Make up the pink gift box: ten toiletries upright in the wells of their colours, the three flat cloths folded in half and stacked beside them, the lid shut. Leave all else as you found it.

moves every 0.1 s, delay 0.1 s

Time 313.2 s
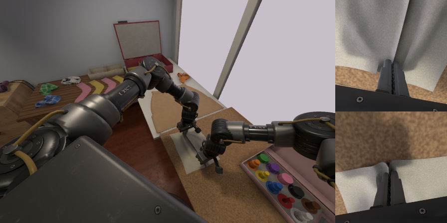C546 R549665306500600500409500460002e597562287 L529665353500600500409500459002e482556357 E530547

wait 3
R501499500 L500500500
R501496500 L500496500
R501491500 L500490501
R500487499 L500484501
R500483499 L500479500
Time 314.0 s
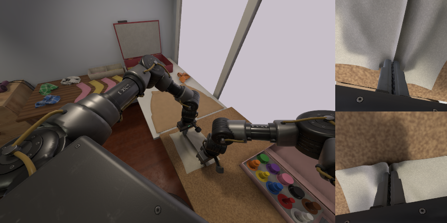C546 R549662306500600500409500460002e597560286 L529661352500600500409500459002e481553357 E530547

R500481499 L500477499
R500479499 L499475500
R500477499 L500473500
R500475500 L500471501
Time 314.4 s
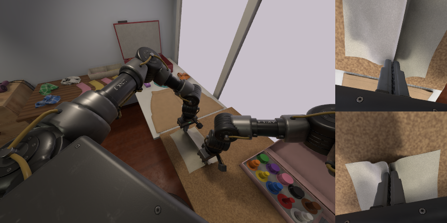C546 R549653306500600500409500460002e599554286 L529651352500600500409500459002e479546357 E530547

R500475499 L499471500
R500475500 L500471500e497477498
R500475499 L500471499
R500474500 L499472498
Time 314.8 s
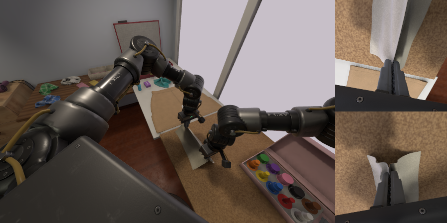C546 R549642306500600500409500460002e600546285 L529639352500600500409500459002e477536357 E530547

R500474499 L499473494500499500500
R501475497 L497478487500495500500
R504477494500498500500 L496483479500491500500
R508480490500493500500 L495488474499488500500
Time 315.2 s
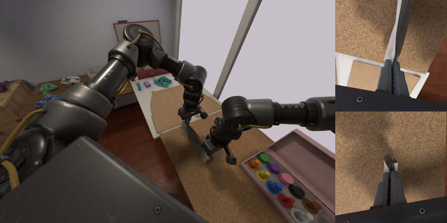C546 R550632305500600500409500459002e601538283 L528630347500600501411501453002e475530357 E530547

R511484486500489500500 L495490473499488500500
R512488484500487500500e511485490 L495492474500488501500
R512492484500488500500 L495495475500489501500
R511494486499488500500 L496497476500490500500e505496497
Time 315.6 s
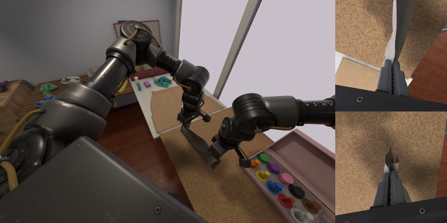C546 R554627299500600501417500445002e606532279 L525626337500600501420500439002e475529356 E530547

R511496487499488500500 L496499478499490500500e505496497
R509497488500489500500 L497499481499491500500e506498497
R509498489500490500500 L497499483500493500500e504500499
R507499491500491500500 L498499486500494500500
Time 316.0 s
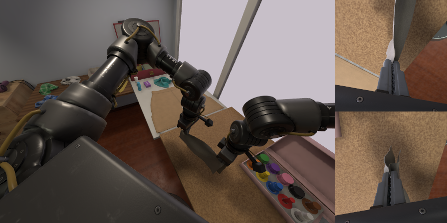C546 R558626294500600500426500432002e610530276 L524626329500600500429500430002e477528355 E530547

R506499493500492500500 L498499488500495500500
R505500494500494500500 L498500491499496500500
R504500496499496499500 L498500493500497500500
hold
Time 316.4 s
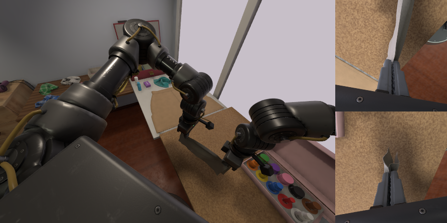C546 R561625291500600500433500426002e613530274 L523626325500600500433500426002e477528355 E530547

R500499499500499500500
R500500499
L500500500
hold
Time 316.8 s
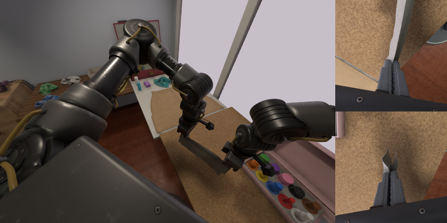C546 R561625291500600500433500425002e613530274 L523625325500600500433500425002e478528355 E530547

hold
hold
hold
hold
